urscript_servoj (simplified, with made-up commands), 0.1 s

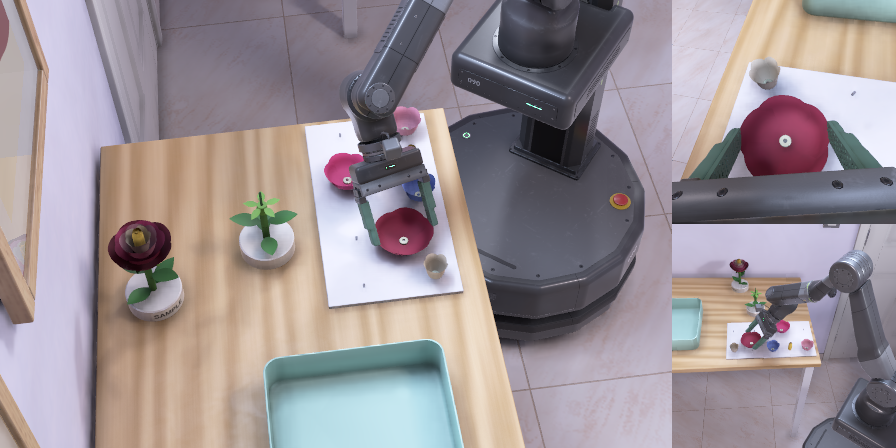R joints 4 42 82 52 45 86, 632 42 43, 38 53 -76, 82 -57 1, 90. Torso joints 366. Camera 1585 596 1477, -50 -36 -79, -54 84 -4
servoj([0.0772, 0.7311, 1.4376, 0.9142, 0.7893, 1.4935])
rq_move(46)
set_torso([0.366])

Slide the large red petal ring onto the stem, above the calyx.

servoj([0.0758, 0.7157, 1.4327, 0.8988, 0.8009, 1.5168])
rq_move(56)
